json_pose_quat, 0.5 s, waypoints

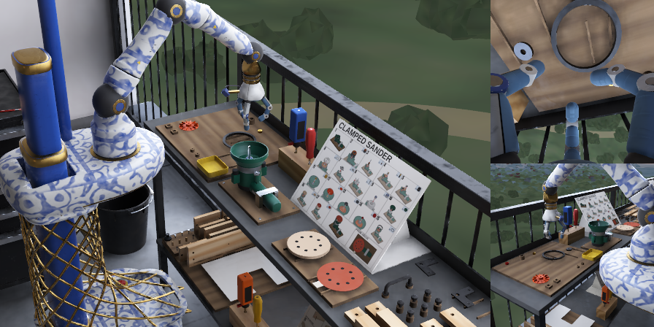R 554 -4 109, -2 -1 -100, 73 69 -2, 59, tips 0 -46 147, 28 16 135, -30 17 136. Base. Camera -596 -2048 1298, 42 76 -50, 88 -48 0
{"arm": {"position": [0.554, -0.004, 0.109], "rotation": [0.007, -0.396, -0.918, 0.007], "gripper": 0.059, "thumb": [0.000, -0.046, 0.147], "index": [0.028, 0.016, 0.135], "middle": [-0.030, 0.017, 0.136]}, "base": [0.000, 0.000, 0.000]}

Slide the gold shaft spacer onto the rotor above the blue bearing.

{"arm": {"position": [0.628, 0.063, 0.060], "rotation": [0.003, -0.396, -0.918, 0.004], "gripper": 0.029, "thumb": [0.000, -0.025, 0.133], "index": [0.018, 0.010, 0.133], "middle": [-0.018, 0.010, 0.133]}}
